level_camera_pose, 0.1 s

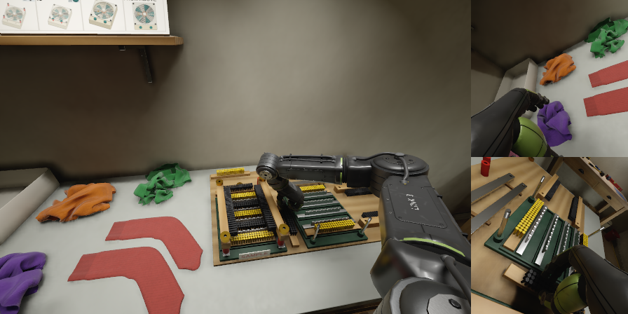R 191 524 469, -7 100 0, 100 7 5, 16, tips 15 31 124, 24 62 126, 6 63 125, -10 40 62, -21 39 57. L -475 328 157, 0 100 0, 50 0 -87, 96, tips 15 12 123, 21 -106 124, 4 -106 125, -13 -107 122, -28 -104 102. Base. Camera 591, 0 54 84, 100 0 0
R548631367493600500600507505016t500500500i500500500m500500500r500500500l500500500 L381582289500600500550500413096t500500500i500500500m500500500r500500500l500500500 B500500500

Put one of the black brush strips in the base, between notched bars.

R548619368493600499599507509001t502515496i499492497m500495498r500500497l500501498
